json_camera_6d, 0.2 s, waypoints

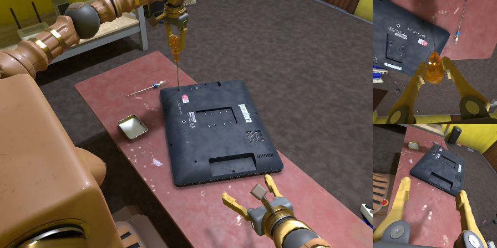R 148 160 701, -28 -30 91, 92 -34 17, 100. L -37 -287 1048, 2 67 75, -75 -49 45, 31. Camera 846, -1 -68 -74
{"right": {"position": [0.148, 0.160, 0.701], "rotation": [-0.263, -0.891, -0.371, 0.923, -0.344, 0.172], "gripper": 0.100}, "left": {"position": [-0.037, -0.287, 1.048], "rotation": [-0.664, 0.566, -0.490, -0.748, -0.486, 0.452], "gripper": 0.031}}

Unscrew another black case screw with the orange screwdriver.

{"right": {"position": [0.148, 0.160, 0.700], "rotation": [-0.263, -0.891, -0.370, 0.923, -0.344, 0.172], "gripper": 0.100}, "left": {"position": [-0.037, -0.289, 1.049], "rotation": [-0.729, 0.519, -0.447, -0.684, -0.534, 0.497], "gripper": 0.022}}
